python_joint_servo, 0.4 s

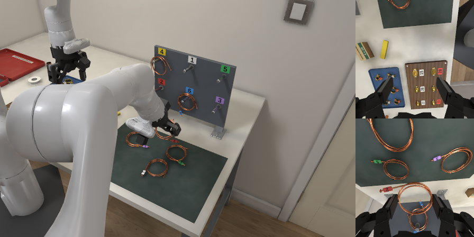R joints 63 53 9 59 10 40 144, 512 304 101, 44 30 -85, -50 86 5, 69. L joints -5 7 46 113 -5 63 -66, 285 561 187, -1 0 -100, -87 -50 1, 85. Camera 205 -308 687, 39 68 -62, 88 -47 5
right.servo_j([1.103, 0.920, 0.151, 1.029, 0.168, 0.693, 2.513])
right.gripper.move(0.069)
left.servo_j([-0.085, 0.121, 0.805, 1.964, -0.096, 1.101, -1.159])
left.gripper.move(0.085)

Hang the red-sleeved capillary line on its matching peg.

right.servo_j([1.367, 1.021, 0.458, 1.004, 0.262, 0.440, 2.195])
right.gripper.move(0.066)
